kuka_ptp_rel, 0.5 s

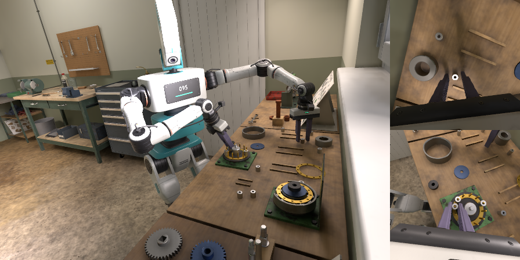R joints 70 18 -77 113 -108 75 6, 351 98 866, 3 47 -88, 100 -7 -1, 19. L joints 105 57 -124 73 -75 73 -21, 514 452 823, 0 0 -100, -54 -84 0, 38. Torso joints 307. Base. Camera 1135 -564 1363, -80 48 -36, 56 82 -12

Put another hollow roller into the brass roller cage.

R: PTP_REL {A1 -0.21, A2 0.10, A3 -0.12, A4 0.00, A5 -0.23, A6 -0.25, A7 -0.08}
R: GRIP(33.8)
L: GRIP(1.6)
